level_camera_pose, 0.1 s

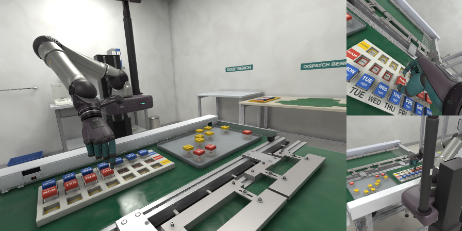R -207 225 473, 1 100 0, 60 0 -80, 21, tips 15 22 124, 15 71 125, 7 44 65, -10 43 56, -22 41 52. Base. Camera 286, -2 21 98, 100 8 0
R448556368501600500560500420021t500500500i500500500m500500500r500500500l500500500 B500500500

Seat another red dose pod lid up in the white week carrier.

R459554373500600501561500421021i500500501m500500506r500499504l501498506
